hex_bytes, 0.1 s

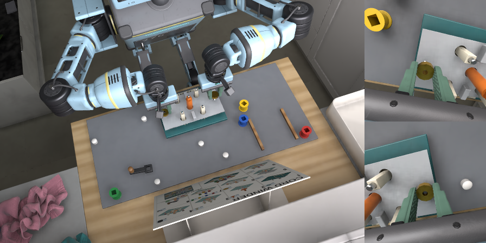R -145 1000 556, 1 100 -1, -96 1 -29, 27. L 43 983 612, 0 100 1, -96 0 -30, 27. Base. Camera 1062, -7 89 46, 100 8 0

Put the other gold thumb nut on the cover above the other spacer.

800800800800800800FF480180181B800800800FFF800800800
